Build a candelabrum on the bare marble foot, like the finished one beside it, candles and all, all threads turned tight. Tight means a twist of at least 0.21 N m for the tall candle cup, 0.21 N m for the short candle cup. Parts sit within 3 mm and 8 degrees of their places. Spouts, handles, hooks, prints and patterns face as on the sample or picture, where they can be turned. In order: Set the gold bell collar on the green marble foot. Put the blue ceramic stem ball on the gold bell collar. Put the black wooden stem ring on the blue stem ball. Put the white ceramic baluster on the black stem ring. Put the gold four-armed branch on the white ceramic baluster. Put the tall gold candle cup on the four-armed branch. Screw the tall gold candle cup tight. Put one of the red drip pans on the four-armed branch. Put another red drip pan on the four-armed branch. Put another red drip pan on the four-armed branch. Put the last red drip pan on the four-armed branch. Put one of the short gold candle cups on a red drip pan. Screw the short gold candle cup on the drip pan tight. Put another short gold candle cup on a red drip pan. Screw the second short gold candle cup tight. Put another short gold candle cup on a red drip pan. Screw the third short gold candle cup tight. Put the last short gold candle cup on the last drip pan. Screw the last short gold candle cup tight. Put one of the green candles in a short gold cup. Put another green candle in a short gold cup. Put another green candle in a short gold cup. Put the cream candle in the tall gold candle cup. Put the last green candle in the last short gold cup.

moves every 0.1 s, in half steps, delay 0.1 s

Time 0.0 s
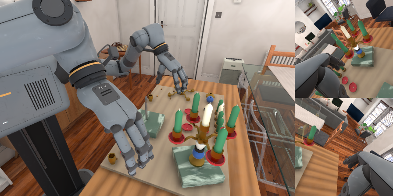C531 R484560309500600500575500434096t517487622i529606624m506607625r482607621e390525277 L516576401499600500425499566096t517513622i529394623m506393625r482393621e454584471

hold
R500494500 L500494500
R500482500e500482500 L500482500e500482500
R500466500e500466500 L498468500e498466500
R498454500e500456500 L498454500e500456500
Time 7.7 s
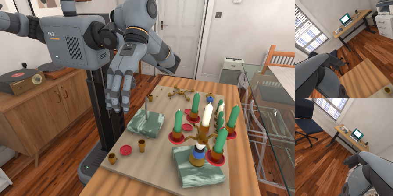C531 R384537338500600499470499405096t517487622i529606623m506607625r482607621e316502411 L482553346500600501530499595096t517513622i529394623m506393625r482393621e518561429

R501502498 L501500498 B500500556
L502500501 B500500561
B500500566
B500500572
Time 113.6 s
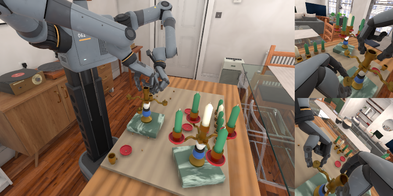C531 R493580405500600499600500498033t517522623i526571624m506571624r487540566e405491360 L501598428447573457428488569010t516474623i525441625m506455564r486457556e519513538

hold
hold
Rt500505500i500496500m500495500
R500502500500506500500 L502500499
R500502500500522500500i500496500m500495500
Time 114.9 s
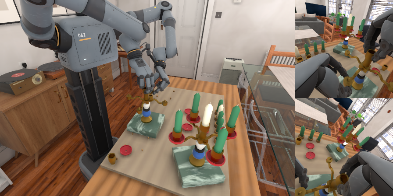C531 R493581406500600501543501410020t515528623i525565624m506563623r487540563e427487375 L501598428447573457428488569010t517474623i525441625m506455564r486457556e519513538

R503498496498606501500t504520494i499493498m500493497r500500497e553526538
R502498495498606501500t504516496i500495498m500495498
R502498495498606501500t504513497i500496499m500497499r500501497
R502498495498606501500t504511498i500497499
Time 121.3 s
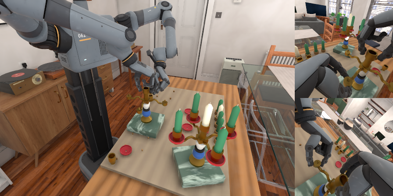C531 R493581405500600499600500499033t517521624i526572625m506572625r487540567e404491360 L501598428447573457428488569011t517475623i525440625m506455564r486457556e519513538

R500502500503504501500t500504500i500497500m500497500
R499502498503508501500t500509500i499491500m500492500
R501502497500522500500t500504500i500496500m500497500
R500500500498542501500t501509498i500496499m500496499r500500499
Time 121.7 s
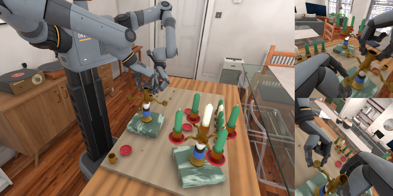C531 R493581405500600501600500494025t517526624i525567625m506567625r487540567e404491360 L501598428447573457428488569011t517475623i525440625m506455564r486457556e519513538

R500500500498570501500t502519494i499492497m500494497r500500497
R502502499498594501500t503528490i499487496m500489495e570476545
R504500498498604501500i499486495r500500497
R505498497498606501500t505527490i499484495m500489496r500500497
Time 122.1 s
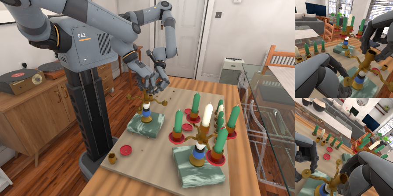C531 R492581405499600501581501441020t515529623i525567625m506564623r487540564e414487366 L501598428447573457428488569011t517475623i525440625m506455564r486457556e519513538

R506498495497606499500e578504557
R504498495497606499500i499486496m500490496r500500497e573512555
R504498495498606501500r500500497
R504498494498606501500
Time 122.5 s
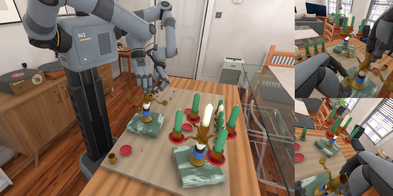C531 R492581406500600501515501401020t514528623i525565624m506563623r487540561e431487378 L501598428447573457428488569011t517475623i525440625m506455564r486457556e519513538

R504498494498606501500t507529490m500491496r500501497 Lt501490498
R504498494498606501500 Lt501488498i499512496
R503498492498606501500e530538510 Lt502486497i499513495
R501498493500606500500t508529489r500501499 Lt502485496i499515494
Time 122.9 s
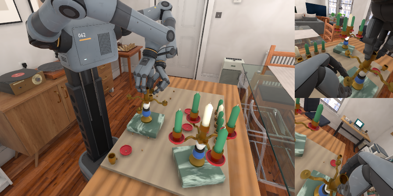C531 R493581406500600500440500420020t514528623i525565624m506563624r487541557e441496383 L501598428447573457428488568010t517474624i525440625m506455564r486457556e519513538

R501498493500606500500
R501498493500608500500 Li499516493
R498498492498606501500 Lt503484496i499518493
R498498492500606500500e481524463
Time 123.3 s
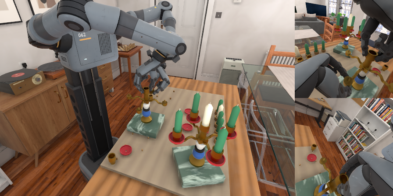C531 R493581406500600500401500487020t515528623i525566625m506564624r486542557e444504381 L501598428447573457428488568010t516474623i525440625m506455564r486457556e519513538

R497498495500608500500e468514456 Lt503482495i498520492
R497498495500608500500
R495498496501606502500t508527490i499485495r500501500 Li498519492
R495498496503606501500 Lt503483495
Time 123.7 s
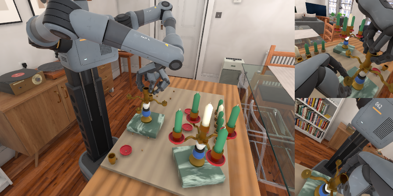C531 R493581405500600499421500562020t515529623i525566625m506564624r486542557e438508372 L501598428447573457428488569009t516473623i525440625m506455564r486457556e519513538

R496498497502606499500e424490444
R496498500500606500500 Lt503484496i498518493
R496498500500608500500
R496498502502608499500e416466471 Lt503486497i499515494
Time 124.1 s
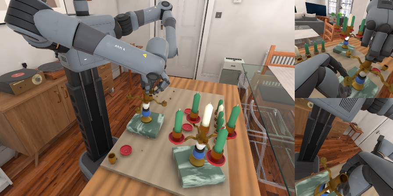C531 R493581405500600499489501599020t516529623i525567625m506564624r486543557e423507361 L501598427447573457428488569009t516473623i525440625m506455564r486457556e519513538

R496498502502606499500 Lt503485496i498517493
R499498503500606500500
R500498504500608500500 Lt504484496
R500498504502600499500 Lt504483496
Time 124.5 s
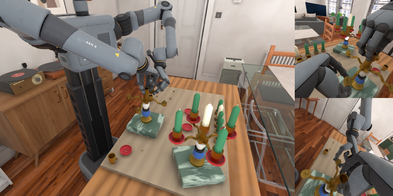C531 R492582405499600499563501578020t516529623i525566624m506563623r486543557e407498357 L501598427447573457428488569010t516474623i525440625m506455564r486457556e519513538

R502498504502564499500
hold
Rt511528490
hold
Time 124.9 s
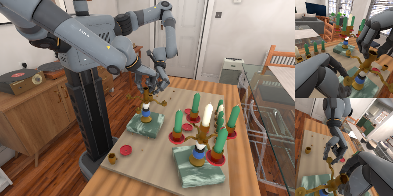C531 R492582405499600501587500549019t513528623i525565624m506564623r486543557e404486363 L501598427447573457428488569009t516473623i525440625m506455564r486457556e519513538

Rt509522493i499489497m500493497 Lt504485496
R501496502t503508498i500496499m500498499
R500496500500502500500t499500500i500501500m500501500
R500496500501500502500t500499500i500501500m500501500 Lt503487496i499515494
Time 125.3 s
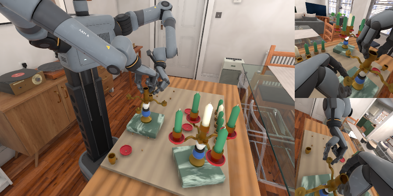C531 R492581405499600501587500549021t514528623i525566624m506564624r486543557e404486363 L501598427447573457428488569010t516474623i525440625m506455564r486457556e519513538

R500496500500494500500t500498500i500502500m500502500 Lt502492498i499510496m500500499
R500498500501478497500t501498500i500502500m500502500 Lt502494499i499508497
R498500501502460499500t501495500i500505500m500505500r500499501 Lt503490498i499511496
R500500500500438500500t503495500i500503500m500505501r500499505 Lt503487497i499514495
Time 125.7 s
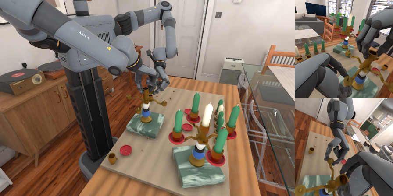C531 R492581405499600501581500559026t513525623i525569625m506567624r486543557e404489361 L501598428447573457428488569011t517474623i525440625m506455563r486457556e519513538

R500500500499418498500t503497500 Lt503485496i499516494m500500501
R500502500501410497500t502500500r500499505 Lt503488497i499513495
R500500500502410499500t501501500r500499505 Lt502490498i499511496
R501500502500410500500
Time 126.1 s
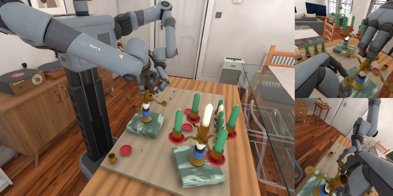C531 R492581405500600500532500595033t516521623i526571625m506571625r487542562e409502356 L501598428447573457428488569010t517474623i525440625m506455564r486457556e519513538

R501500502500410500500r500499504e572520526
R501500502500410500500
R500500500500408500500
R500500500500408500500
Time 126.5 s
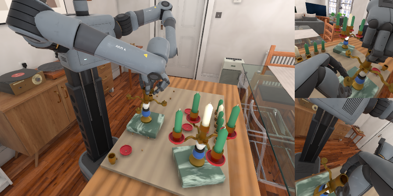C531 R492581405500600501465499594033t516522623i526571625m506571625r487540567e423507361 L501598428447573457428488569010t517474623i525440625m506455564r486457556e519513538

R500500500498416501500
R498500501498448501500
hold
R499500498497498499500 Lt503488497i499513495
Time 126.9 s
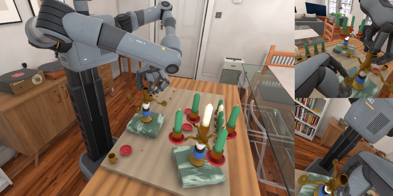C531 R492581405499600501425499566033t516522623i526571625m506571625r487540567e435510369 L501598428447573457428488569010t517474623i525440625m506455564r486457556e519513538

Lt503485496i499515494
Rt500502500i500497500m500497500 Lt503489498i499511496m500500499
R500500504500502500500t500508500i499492500m500492500 Lt502490498
R500500504500506500500t500504500i500497500m500497500 L498498501
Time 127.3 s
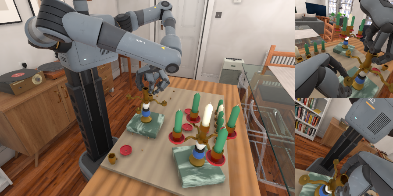C531 R492581405500600500425500566030t516523623i526570625m506570625r487540567e435510369 L501598428447573457428488569010t517474623i525440625m506455563r486457556e519513538

R499500503500522500500t501508499i500497499m500497499r500500499
R498500501500540500500t502516496i499493498m500494497r500500497e475492481 L498500501
R498500501500562500500t503526491i499487496m500489495
R498500501500578500500t503523492i499488497m500490496r500500497
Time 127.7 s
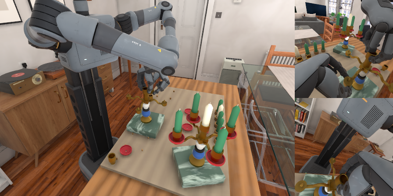C531 R493581405500600500441500581022t515528623i525567624m506565624r487540565e432509367 L501598428447573457428488569010t517474623i525440625m506455563r486457556e519513538

R496500502500586500500t505524492r500500497
R496500502500588500500t508524492i499488496m500491497r500500497
R499498503500588500500t512524491r500500497 Lt503489498i499512496
R496500502500582500500i499488496r500500497e437470483 Lt503486497i499514495
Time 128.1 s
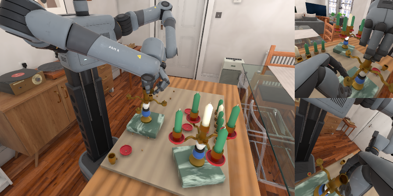C531 R493581405500600500501500600018t510530622i525566624m506562623r487540561e419506359 L501598428447573457428488569010t517474623i525440625m506455563r486457556e519513538

R495498503500552500500
Rt513522493i499486496m500498499r500501497 Lt503485496i499515494
R489498505 Lt503483495i498517493
Lt503481495i498519492
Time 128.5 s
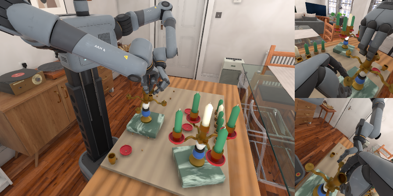C531 R494581405500600500532500595013t510532621i525566624m506558621r487541558e411502357 L501598427447573457428488569010t517474623i525440625m506455563r486457556e519513538

Rt510516495i499489497 Lt504478493i498522490
R493498504t504505499i500496499
R498496501t500499500i500501500m500501500r500500501
R498496501500498500500t500498500i500501500 Lt504482495i499519492
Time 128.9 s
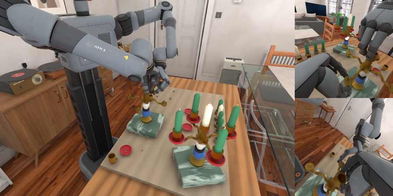C531 R494581405500600500532500595014t510532622i525567624m506558621r487541557e411502357 L501598427447573457428488569009t516473623i525440625m506455563r486457556e519513538

R496498502500492500500t500498500i500502500m500502500 L496498502t503489498i499513496
R496498502500476500500t500498500i500502500m500503500 Lt503488497i499514495
R498500501500458500500t502494500i500505500m500508501r500499501 Lt503486497i498516494
R497500499499436498500t505492501m500511502r500499505 Lt503487497i499515494
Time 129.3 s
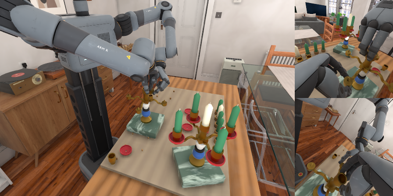C531 R494581405500600500520500598020t510529622i526570624m506561622r487541558e413503357 L501598428447573457428488568010t517474623i525440625m506455563r486457556e519513538

R496500500499418498500t505494501m500512502r500499506 Lt503488497i499514495
R498498501500410500500t504497501i500499500m500506502r500499506 Li499513495
R498500501500408500500t503499501m500501501r500500504
R498500501500408500500t502500501e567506547
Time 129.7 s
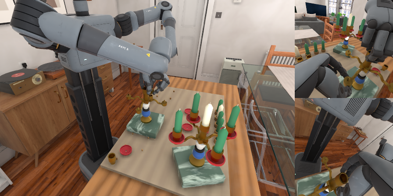C531 R493581405500600501460500592034t515522623i526573625m506573624r487540565e425508362 L501598428447573457428488568010t517474623i525440625m506455563r486457556e519513538

R498498501498410501500
R496498502497410499500r500500501
R496500502499408498500 Lt503487497i499514495
R498500501500408500500
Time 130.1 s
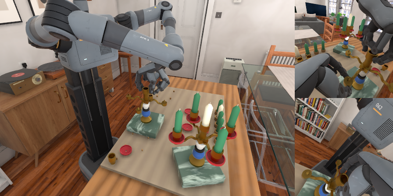C531 R493581405501600501411500546033t517522624i526572624m506571624r487540566e437509371 L501598428447573457428488569010t517474623i525440625m506455563r486457556e519513538

R499500503498414501500
R501498502498448501500
R500498500498482501500
Lt503486497i499516494
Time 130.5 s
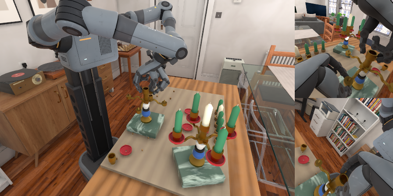C531 R493581405500600501400500498033t517522624i526572624m506571624r487540567e443507378 L501598428447573457428488569010t517474623i525440625m506455563r486457556e519513538

Lt503485496i499517493
R498500501t500503500i500498500m500498500 Lt503488497i499514495
R497500504499502498500t500509500i499492500m500492500 Lt502493499i499508497
R496502505499506498500t500504500i500496500m500497500 L496500502
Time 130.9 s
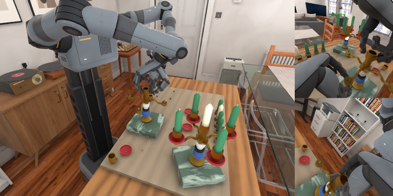C531 R493581405500600500400500498031t517523624i526571625m506570624r487540567e443507379 L501598428447573457428488568010t517474623i525440625m506455563r486457556e519513538

R496500502500522500500t501508498i500497499m500497499r500500499e495498496
R498500501500542500500t502518495i500493498m500494498r500500497 Li499509497
R500500500500566500500t503528490i499488497m500489496 Lt502491498i499512496
R499500498500588500500i499488497m500490496r500500497 Lt502490498i499513496
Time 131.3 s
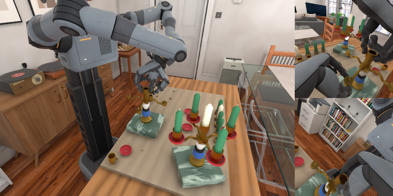C531 R493581405500600499402500521021t516528623i525567624m506565624r487540565e442507377 L501598428447573457428488569010t517474624i525439625m506455563r486457556e519513538

R498500501502598499500t505527490i499486496m500488495r500500497 Lt502489497i499514495
R499500503501594497500t509526491r500500497 Lt503487496i499515494
R500498500500572500500t511525491i499485495m500490496r500500497 Lt503486496i499516493
R499498498500548500500t513525491r500500497e469492478 Lt503485496i499518493
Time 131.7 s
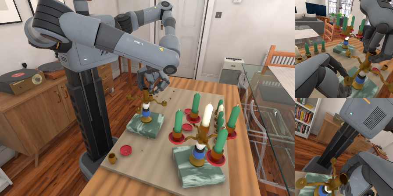C531 R493581406500600500437501578016t510531622i525567624m506562622r487540561e433509368 L501598428447573457428488568010t517473623i525440625m506455563r486457556e519513539

R496498497500536500500m500494498 Lt503481495i498521491
R494498496500532500500t513524491i499484495r500501498 Lt503478493i498524489
R494498496502532499500
R493498495499534498500t515523491m500498499r500501498
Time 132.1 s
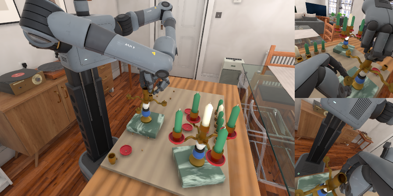C531 R494581406500600500460500592013t510533622i525567624m506557621r487541558e428508364 L501598428447573457428488568009t517473623i525440625m506455563r486457556e519513539

R489498497499534498500 Lt504480494i498523490
R487498497500532500500t515524491i498480494m500498500r500501499
R487498497500532500500t508523492i499484496m500496499r500502499 Lt504482495i498522491
R489498497500532500500 Lt503483495i498521491
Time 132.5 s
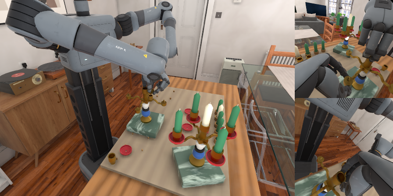C531 R494581406500600500485500599009t511536621i525567625m506555620r487542557e422507360 L501598428447573457428488569009t516473623i525440625m506455563r486457556e519513539

R487500497500532500500t508523492i499482495m500496499 Lt503484496i498520492
R488500499500530500500t509519493i499483495m500498500 Lt503485496i498519492
R489498501498518501500t510516495i499484496m500499501 Li499518493
Rt510512497i499486497m500501501 Lt504486496i499517493
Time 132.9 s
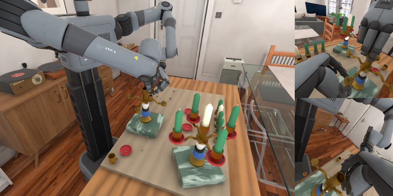C531 R494581405500600501508499600004t508539621i525566625m506552620r486543556e417506358 L501598428447573457428488569009t516473623i525440625m506455563r486457556e519513539

Rt509509498i499489497m500502501
R489498501t509505499i499491498m500504502
R491500500t507504499i499492498m500504502 Lt503483495i498519492
R496498500t506500500i500495498m500506502r500499502 Lt503481495i498520492
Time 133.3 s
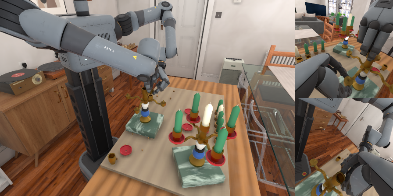C531 R494581405500600500509500600006t509537622i525565625m506555622r486543556e416506358 L501598428447573457428488569010t517474623i525440625m506455563r486457556e519513538

R497498499t505492501i500502499m500511502r500497506 Li498521491
R497498499499496498500t504487501i501506499m500514501r500498506 Lt503480495
R497498499499492498500t505487502i501507500m500511501r500497507 Lt503481495
R497500499500476500500t506489501r500500506 Lt504483495i499520491
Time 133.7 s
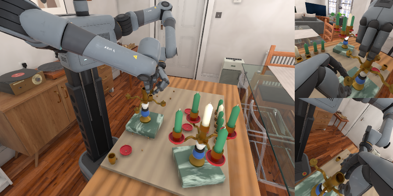C531 R494581405500600500508500600023t513528623i525568624m506568624r487541562e417506358 L501598428447573457428488569009t516473623i525440625m506455563r486457556e519513538

R498500501500458500500t503495501i500502500r500500504 Lt504484496i499519492
R498500501500436500500t501499500e549508525 Lt504485496i499518493
R498500501500418500500 Lt503486496i498517493
R498500501498410501500 Lt503491498i499512496
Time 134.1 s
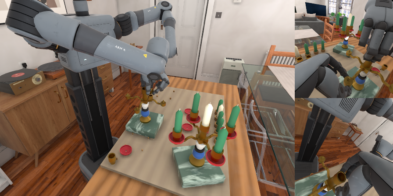C531 R493581405500600501470500595034t517521624i526572625m506571625r487540566e423508361 L501598428447573457428488569009t517473623i525440625m506455563r486457556e519513538

R496500502497408499500 Lt503492498i499510496
R498500501499410498500 Lt503490498i499512496
R497500499500410500500i500498500 Lt503488497i499514494
R497498499498410501500i500497500e541486549 Lt503484496i499518493
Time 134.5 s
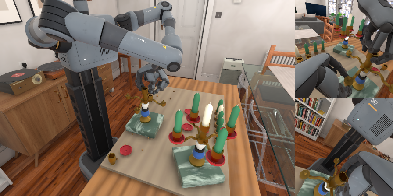C531 R493581405501600501416500554034t517522624i526573625m506571625r487540566e436510370 L501598428447573457428488569010t517474623i525440625m506455563r486457556e519513538

R498498501498410501500 Lt503482495i498520492
R499500503497408499500i500497500 Lt503480494i498520491
R498500501499416498500 Lt503483495i498519492
R498498501500448500500 Lt503482495i498520491
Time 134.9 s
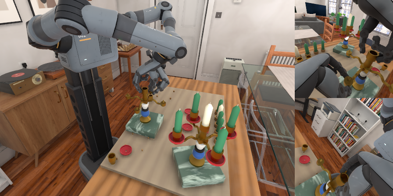C531 R492581405501600500401501489033t517522624i526571625m506572625r487540566e443506379 L501598428447573457428488569009t517473623i525440625m506455563r486457556e519513539

hold
R501500502498498501500i500501500
Lt504483495i499519492
hold
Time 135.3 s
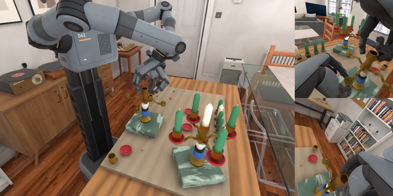C531 R492581405500600500404500474033t517522624i526571625m506572625r487540566e443505381 L501598428447573457428488569009t516473623i525440625m506455563r486457556e519513539

Lt503485496i498517493
Lt503483495i498519492
hold
R499500503
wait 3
R496500500500502500500t500506500i499493500m500494500 L496498502
R492502502502506499500t500511500i499489500m500489500 L495498503
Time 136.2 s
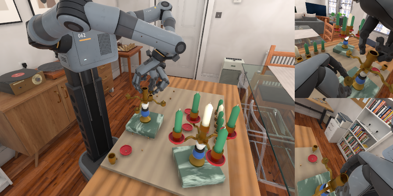C531 R492581406500600500403500474033t517522624i526571625m506572625r487540566e444505381 L501598428447573457428488569009t516473623i525440625m506455563r486457556e519513539

R492502502502522499500t500504499i500497499m500498499
R496500502500540500500t501510497i500495498m500497498r500500498
R500500504500566500500t503521493i499492496m500494496r500500497e493514481
R502500504500588500500t504527491i499488496m500490496
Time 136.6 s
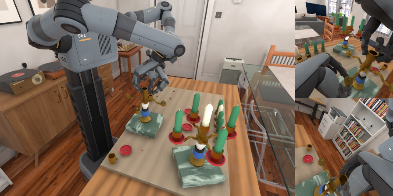C531 R491581406500600500400500490024t516526623i525567625m506566624r487540566e442506379 L500598428447573457428488568009t516473623i525440625m506455563r486457556e519513539

R501498502500598500500t505524492r500500497
R498498501500594500500t507525492i499484496m500490497r500500497
R496498502500492500500t510525492m500489496 L498498501
R497498499t510525491i499484495m500492497r500500497
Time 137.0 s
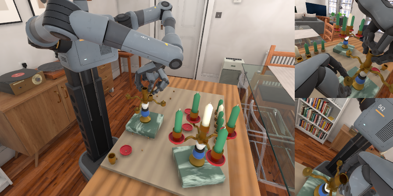C531 R492581406500600500417501555018t511530622i525567624m506562623r487540562e437509371 L500598428447573457428488568009t516473623i525440625m506455563r486457556e519513539

Rt510526491
L498500501
R495500494i498482494m500495498r500501498
Rt506522492i499485495m500496498 Lt503486497i498516494
